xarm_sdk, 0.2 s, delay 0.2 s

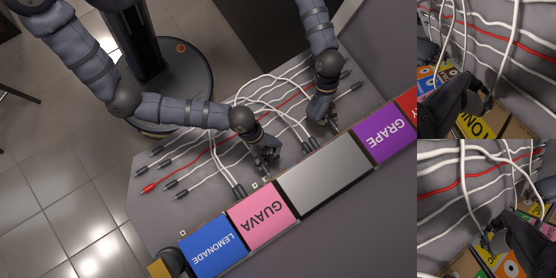R 645 -14 47, 65 -44 -61, 11 86 -50, 5, tips 14 33 124, 16 60 126, 6 45 62, -10 43 56, -22 42 51. L 677 240 46, 74 26 -62, 11 86 50, 5, tips 15 -33 124, 16 -60 126, 7 -45 62, -10 -43 56, -22 -42 51. Camera 638 -229 1117, -15 13 -98, 64 76 0
right.set_servo_cartesian([645.4, -13.8, 46.9, -141.0, 37.8, -161.1])
right.set_gripper_position(43)
right.move_thumb(13.8, 32.5, 124.4)
right.move_index(15.7, 59.9, 125.7)
right.move_middle(6.1, 44.9, 62.3)
right.move_ring(-10.4, 43.2, 55.7)
right.move_little(-21.8, 41.6, 51.0)
left.set_servo_cartesian([677.3, 240.3, 45.8, 141.2, 37.6, 146.5])
left.set_gripper_position(44)
left.move_thumb(14.9, -32.6, 124.2)
left.move_index(15.7, -60.0, 125.6)
left.move_middle(6.9, -45.1, 62.3)
left.move_ring(-9.7, -43.2, 55.6)
left.move_little(-22.0, -41.7, 50.9)

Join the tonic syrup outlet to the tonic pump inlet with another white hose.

right.set_servo_cartesian([651.9, -14.1, 47.0, -141.1, 37.8, -161.1])
right.set_gripper_position(0)
right.move_thumb(15.8, 45.7, 121.2)
right.move_index(17.6, 47.5, 121.5)
right.move_middle(6.1, 44.9, 63.0)
right.move_ring(-10.6, 42.9, 55.7)
right.move_little(-21.2, 40.9, 51.3)
left.set_servo_cartesian([684.1, 239.7, 47.2, 141.2, 37.6, 146.5])
left.set_gripper_position(0)
left.move_thumb(17.0, -45.0, 120.4)
left.move_index(17.6, -48.2, 121.5)
left.move_middle(6.9, -45.2, 62.3)
left.move_ring(-9.8, -42.8, 55.7)
left.move_little(-21.6, -41.4, 51.2)
